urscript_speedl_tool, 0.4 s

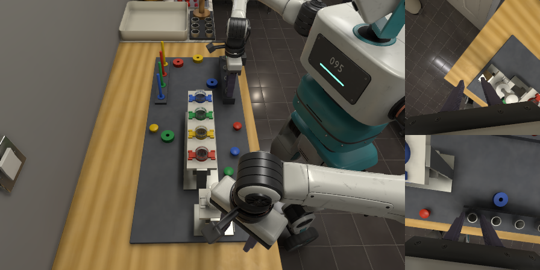R 120 710 785, 0 100 0, -2 0 100, 46. L 85 582 176, 0 100 0, -76 0 65, 50. Base. Camera 777, 1 79 61, 100 -2 0

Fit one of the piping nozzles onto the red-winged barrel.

speedl(in_tool([0.000, 0.000, -0.012, 0.00, 0.00, 0.00]), a=5) # right
rq_move(207) # right
speedl(in_tool([0.000, 0.000, 0.000, 0.00, 0.00, 0.00]), a=5) # left
rq_move(155) # left
set_base([0.000, 0.000, 0.000])
